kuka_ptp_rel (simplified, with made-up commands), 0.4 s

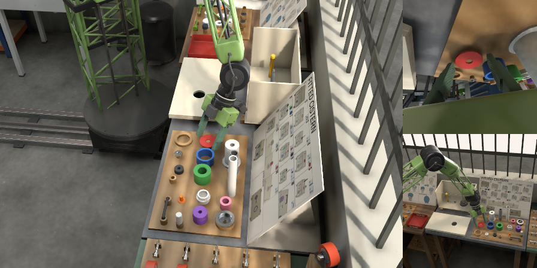R joints 2 62 94 -52 34 -47, 923 -131 826, 2 -44 -90, 100 4 0, 70. Torso joints 783. Base. Camera 1702 -682 1819, -58 39 -71, 58 82 -2

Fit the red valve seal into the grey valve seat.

PTP_REL {A1 -0.01, A2 0.03, A3 -0.07, A4 0.04, A5 0.07, A6 -0.05}
GRIP(44.6)
